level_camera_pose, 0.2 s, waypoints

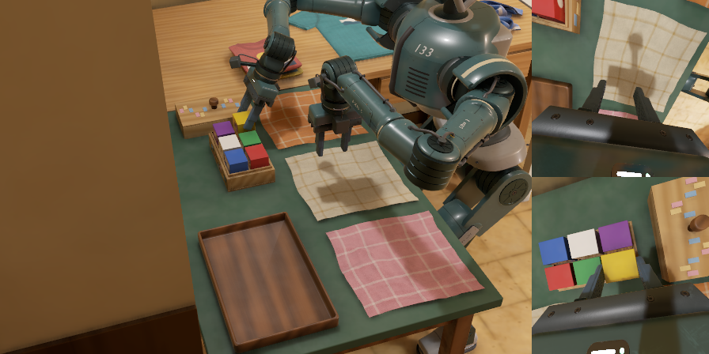R -82 969 1422, -44 89 -13, -29 0 96, 54. L 124 933 1241, -3 100 8, 96 1 29, 49. Base. Camera 1062, -2 63 77, 100 3 0
R479742606456589487471500596054 L531733560497600508596501529049 B500500500

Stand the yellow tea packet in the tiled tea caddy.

R479742606456589487471500596053
